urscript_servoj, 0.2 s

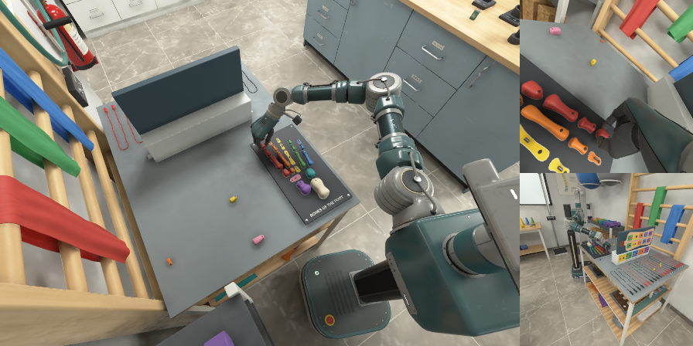R joints 94 110 -111 85 128 -52 -67, 323 -579 835, 2 3 -100, 91 41 4, 4, tips 16 33 125, 15 61 126, 7 44 68, -10 41 61, -21 40 55. Torso joints 638. Base. Camera 427 19 1692, -7 -48 -88, -98 18 -2
servoj([1.6449, 1.9249, -1.9424, 1.4845, 2.2318, -0.9096, -1.1732])
rq_move(244)
set_thumb([0.016, 0.033, 0.125])
set_index([0.015, 0.061, 0.126])
set_middle([0.007, 0.044, 0.068])
set_ring([-0.010, 0.041, 0.061])
set_little([-0.021, 0.040, 0.055])
set_torso([0.638])
set_base([0.000, 0.000, 0.0000])

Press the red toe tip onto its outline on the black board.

servoj([1.6496, 1.9161, -1.9618, 1.4732, 2.2447, -0.8995, -1.1881])
rq_move(255)
set_thumb([0.017, 0.040, 0.123])
set_index([0.016, 0.054, 0.124])
set_middle([0.007, 0.043, 0.069])
set_base([0.000, 0.000, -0.0002])
